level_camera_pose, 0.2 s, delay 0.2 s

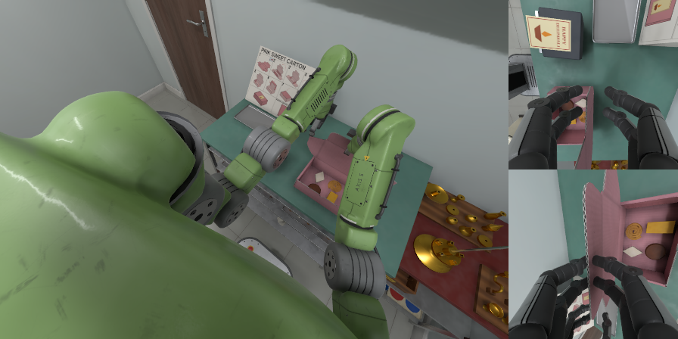R 354 469 353, 36 82 44, -52 57 -64, 0, tips 19 -9 146, 18 5 146, -18 6 146, -18 -8 146. L 234 516 487, 2 100 3, 63 -3 77, 31, tips 18 24 146, 18 -24 146, -18 -24 146, -18 24 146. Base. Camera 1550, 0 87 49, 100 0 0
R589617338536582544448557436000t500500500i500500500m500500500r500500500 L559629372502600503563497577031t500500500i500500500m500500500r500500500 B500500500

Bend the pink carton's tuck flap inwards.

R584622333550561561462579453000t500516491i500477487m500477487r500525486 L559629372502600503563496577031
